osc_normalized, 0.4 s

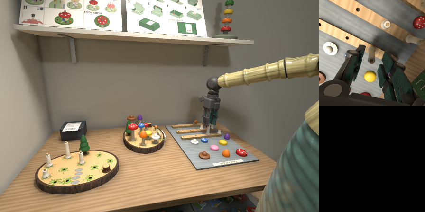R 811 -443 110, 0 0 -100, 0 -100 0, 39. Base. Camera 99 239 480, 86 -42 -29, -42 -90 4

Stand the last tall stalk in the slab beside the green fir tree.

[0.002, -0.002, -0.267, 0.000, 0.000, 0.000, 0.31, 0.000, 0.000, 0.000]
